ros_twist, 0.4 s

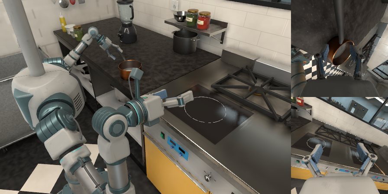R 391 -383 1320, 96 26 -7, 27 -87 42, 96. L 424 528 1062, 61 -22 -76, 74 -17 65, 63. Base. Camera 147 -785 1654, 27 76 -59, 93 -37 -4

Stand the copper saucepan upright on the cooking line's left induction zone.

right_twist: {linear: {x: 0.000, y: 0.000, z: 0.000}, angular: {x: 0.00, y: 0.00, z: 0.00}}
right_gripper: {position: 0.096}
left_twist: {linear: {x: 0.089, y: -0.028, z: -0.098}, angular: {x: 0.00, y: 0.01, z: 0.00}}
left_gripper: {position: 0.045}
cmd_vel: {linear: {x: 0.000, y: 0.000}, angular: {z: 0.000}}
